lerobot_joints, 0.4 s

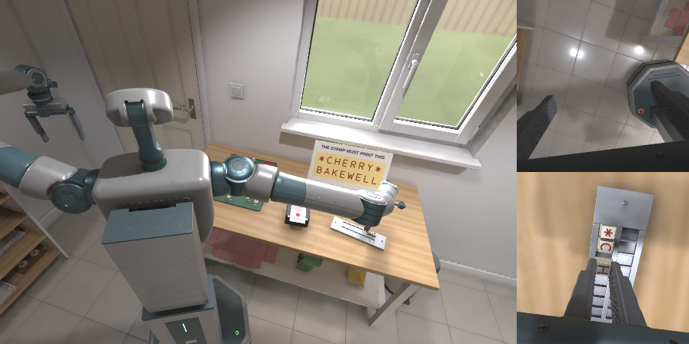R joints 104 115 -128 68 -85 64 -99, 109 -882 67, 0 0 -100, -79 61 0, 18. L joints -18 123 24 112 120 -81 32, 475 439 457, 0 0 -100, 0 -100 0, 128. Torso joints 794. Base. Camera -543 -174 1112, 72 -16 -67, -18 -98 4
{"right_j1.pos": 103.6, "right_j2.pos": 114.9, "right_j3.pos": -128.4, "right_j4.pos": 67.5, "right_j5.pos": -85.0, "right_j6.pos": 63.7, "right_j7.pos": -98.8, "right_grip.pos": 14, "left_j1.pos": -18.0, "left_j2.pos": 122.8, "left_j3.pos": 24.0, "left_j4.pos": 112.1, "left_j5.pos": 120.0, "left_j6.pos": -81.2, "left_j7.pos": 31.8, "left_grip.pos": 100, "t1.pos": 793.9, "forward.pos": 0.0, "left.pos": 0.0, "turn_left.pos": 0.0}

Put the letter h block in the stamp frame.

{"right_j1.pos": 105.9, "right_j2.pos": 114.1, "right_j3.pos": -132.5, "right_j4.pos": 65.6, "right_j5.pos": -83.9, "right_j6.pos": 61.8, "right_j7.pos": -99.9, "right_grip.pos": 0, "left_j1.pos": -18.0, "left_j2.pos": 122.8, "left_j3.pos": 24.0, "left_j4.pos": 112.0, "left_j5.pos": 120.0, "left_j6.pos": -81.2, "left_j7.pos": 31.8, "left_grip.pos": 100, "t1.pos": 793.9, "forward.pos": 0.0, "left.pos": -0.1, "turn_left.pos": 0.0}
